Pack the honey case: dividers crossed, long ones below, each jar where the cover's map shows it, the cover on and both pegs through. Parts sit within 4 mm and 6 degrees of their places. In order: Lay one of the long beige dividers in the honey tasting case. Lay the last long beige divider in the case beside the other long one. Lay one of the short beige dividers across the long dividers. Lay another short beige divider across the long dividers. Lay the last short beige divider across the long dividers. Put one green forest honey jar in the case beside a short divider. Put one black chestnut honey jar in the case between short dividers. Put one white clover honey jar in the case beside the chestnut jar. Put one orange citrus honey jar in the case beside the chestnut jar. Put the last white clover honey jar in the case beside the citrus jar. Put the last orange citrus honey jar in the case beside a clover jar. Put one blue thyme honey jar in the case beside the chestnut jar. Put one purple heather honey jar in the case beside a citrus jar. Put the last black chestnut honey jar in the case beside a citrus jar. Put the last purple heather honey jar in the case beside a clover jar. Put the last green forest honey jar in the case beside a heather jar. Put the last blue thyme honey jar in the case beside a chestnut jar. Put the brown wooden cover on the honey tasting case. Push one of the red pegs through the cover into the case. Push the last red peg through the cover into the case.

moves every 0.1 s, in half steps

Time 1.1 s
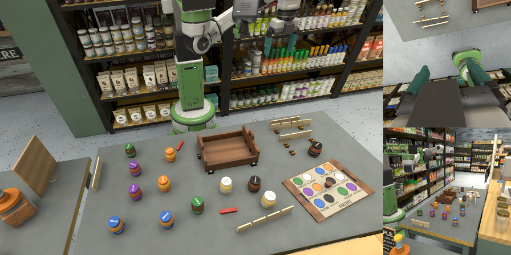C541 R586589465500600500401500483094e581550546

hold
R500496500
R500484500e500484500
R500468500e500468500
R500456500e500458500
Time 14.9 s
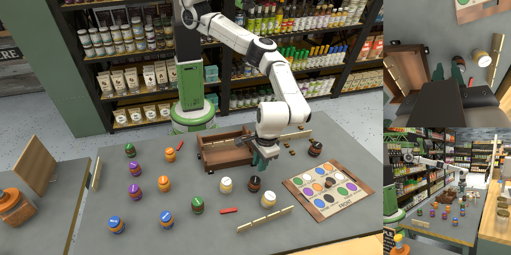C541 R551651364500600500531500405022e562580445

B523494500
B528493501
B531492501
B533492500
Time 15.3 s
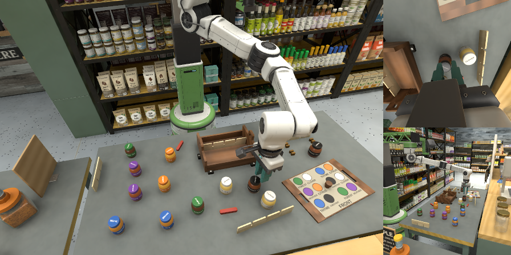C541 R550651354500600500531500405022e561580433

B534491500
B535491501
B533492501
B531493500
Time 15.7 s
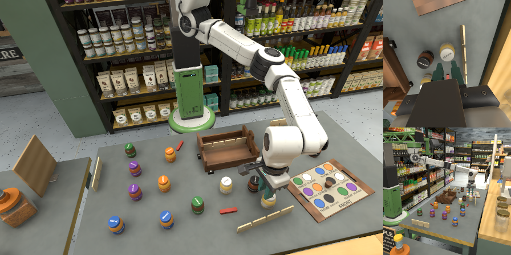C541 R549652337500600500531500405022e560580418

R501498502500498500500 B527493500
B522494500
B517496500
B511497500
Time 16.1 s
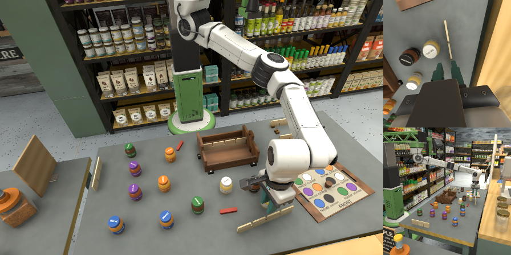C541 R548651328500600500532500405022e559580408

hold
hold
hold
hold
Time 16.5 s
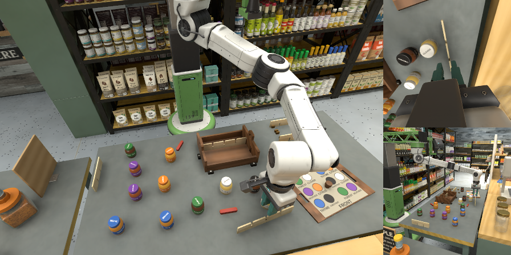C541 R548651326500600500532500405022e559580407

hold
hold
R499508498
R498516494
R498520494
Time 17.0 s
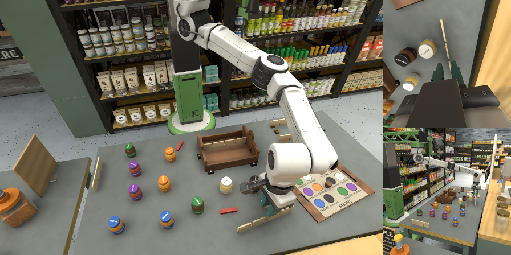C541 R548653325500600500532500405022e558580406

R498516494
R498510496500502500500
hold
R500500500
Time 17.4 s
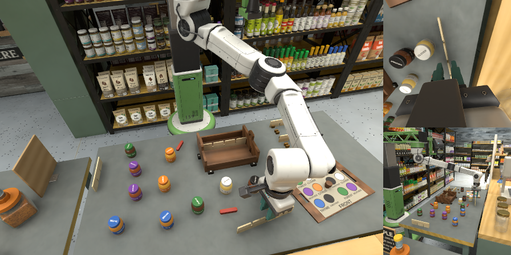C541 R548656324500600500531500405022e556582405

hold
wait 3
R497512499
R497524497500498500500
R497536497
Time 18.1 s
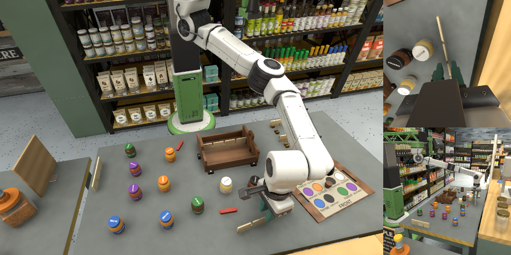C541 R547658324500600500532500405022e555583405

R499540498500500500478
R500534500
R498522501
R500510500
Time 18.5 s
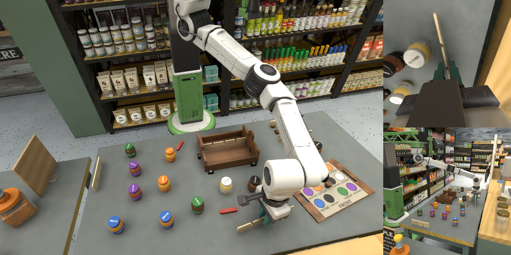C541 R547665324500600500532500405012e552587404

hold
hold
hold
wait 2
R501488502
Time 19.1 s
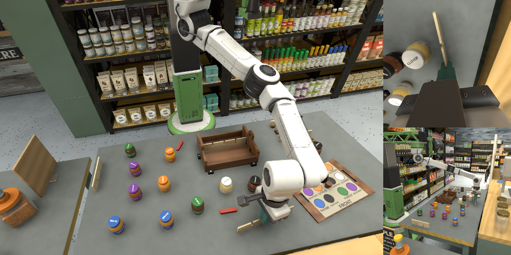C541 R547666324500600500532500405003e552587404

R501472502
R499450503
R497434508e527464508
R492420527
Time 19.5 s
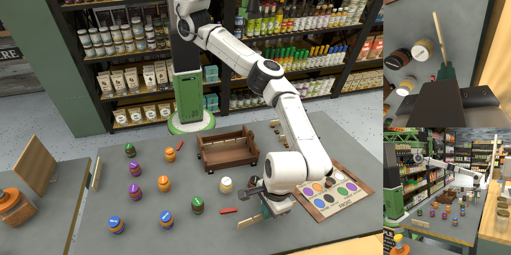C541 R547659324500600500532500405003e556582405

R486412551502502499500
R481424575500504500500
R474440590501506502500e565482569
R471458603503508501500e560484573
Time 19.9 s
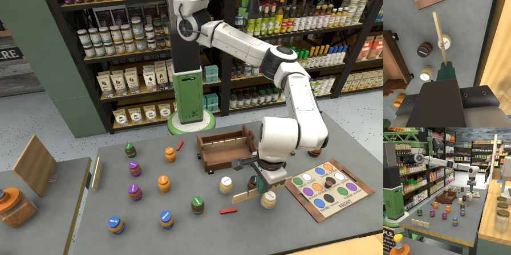C541 R543641339500600499529499404003e570576417

R469470608503508501500e551492572
R470482612503508501500e546500574
R470488612503506501500e538506571
R468492612503506501500e533506571
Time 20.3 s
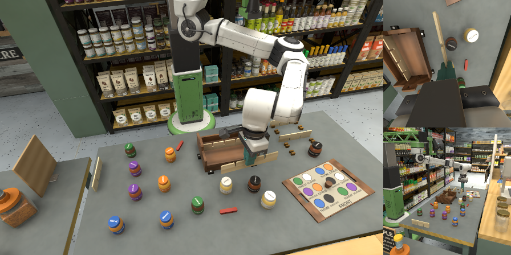C541 R538636361501600500524500403003e580576432

R466494613501508502500e529506570
R468502612501508502500e525510572
R469514610503508501500e519518568
R473530593503506501500e513520557
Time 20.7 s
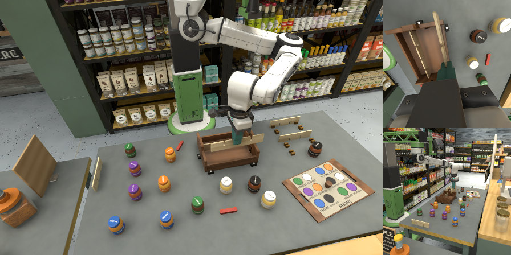C541 R532636382500600500519500402003e586578447

R479544571500504500500
R488542539500502500500
R494532518
R497518503
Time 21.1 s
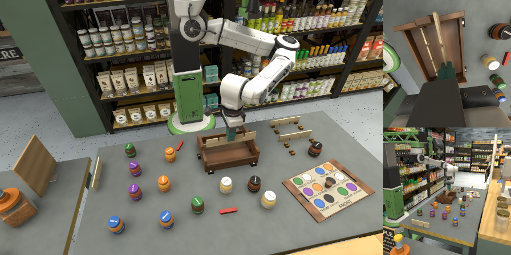C541 R529645395500600500517500401003e586582454

hold
R500500500
hold
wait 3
R493502499501500502500
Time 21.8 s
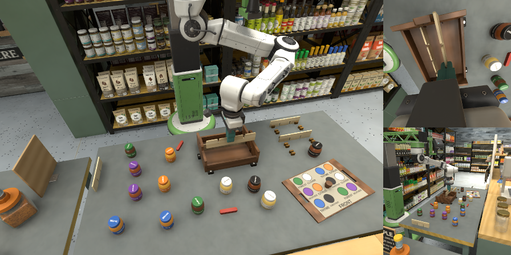C541 R528646395500600500517500401003e586583454

R484506498500500504500
R484512498
R490516497
R496524500
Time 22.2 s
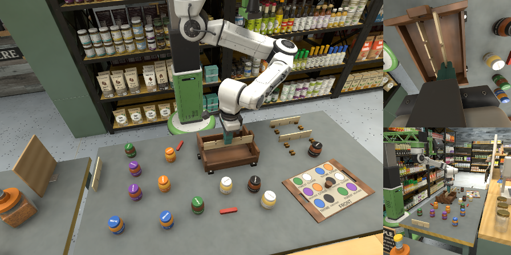C541 R526649394498600500517500401003e585585453

R498530501
R500534500
R500532500
R500530500
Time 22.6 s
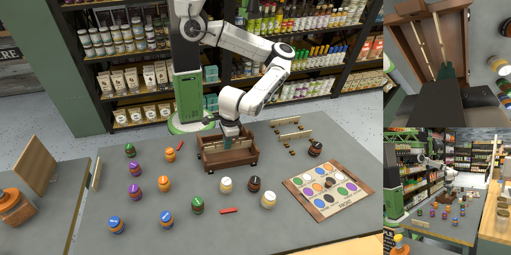C541 R526656395498600500517500401003e584589454

R500526500e500508504
R500528500e500508504
R501532502e495514504
R500526500e495514504
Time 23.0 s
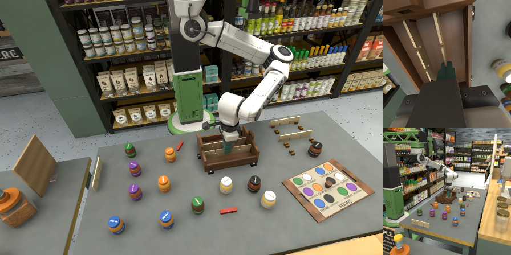C541 R526662395498600500517500401003e583592455

R500518500e497510503
Re501502502
hold
hold
R500500500501500502513
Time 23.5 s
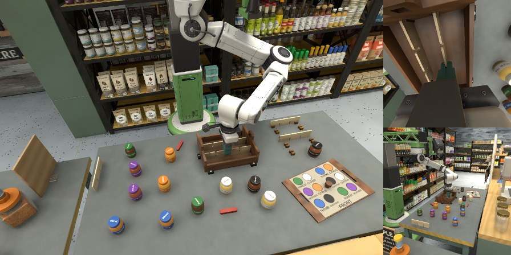C541 R526664395498600500517500401003e582593455

hold
hold
hold
hold
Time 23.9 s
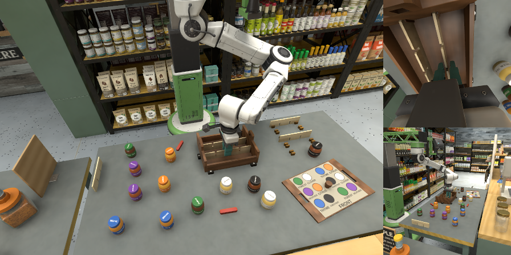C541 R526664394498600500517501401016e582593455

hold
R500492500
R500478500
R508456503500500500506
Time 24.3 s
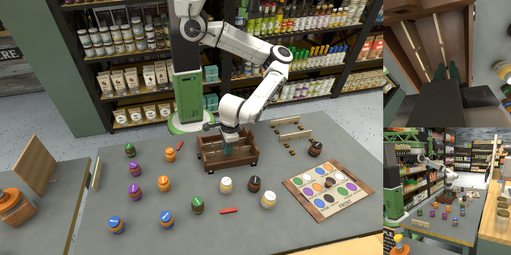C541 R526662394498600500517501401016e583592455

R523432508
R547424513e524448533
R571432521e527442556
R589452526499500498500e524448574
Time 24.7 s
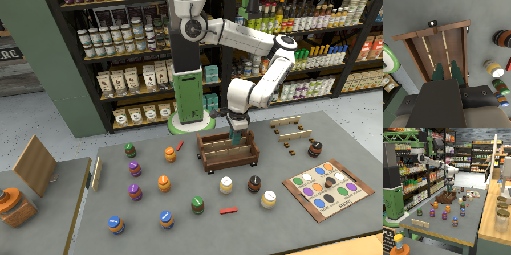C541 R535648397498600500517501401022e587583462

R600470528
R605486530
R606498532
R606506532e498484568
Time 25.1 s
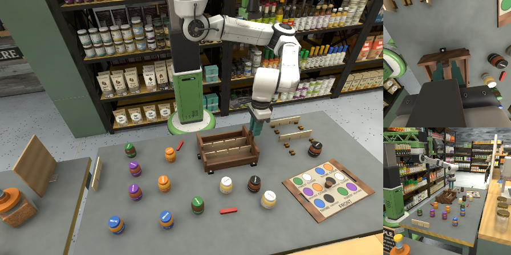C541 R554644402498600500517500401022e590577479

R605510530e496484560
R607512530501500497500e495490552
R607514530e494494544
R605514530e495494535
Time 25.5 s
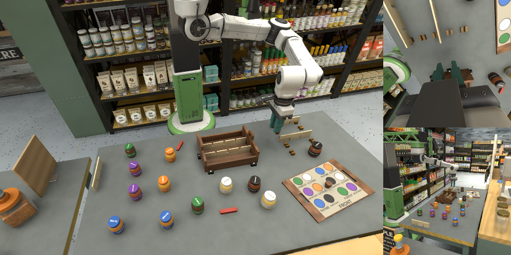C541 R580646409499600500517500401022e589574490

R606516532e495494530
R598522529499498498500
R583528524
R557532518
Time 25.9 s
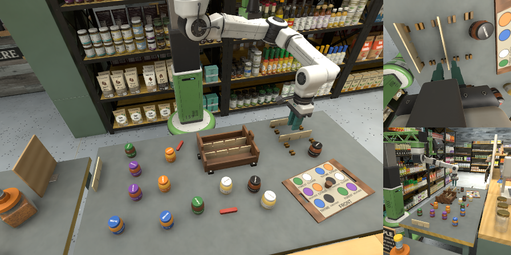C541 R598650415499600500517500402022e588575495

R530530509
R510522503
R502510499
hold
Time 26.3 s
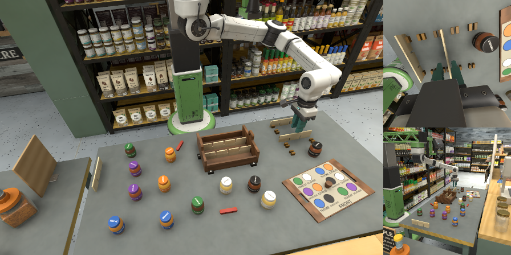C541 R604656416500600500517500402022e587578495

hold
hold
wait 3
R500512500
R502524499
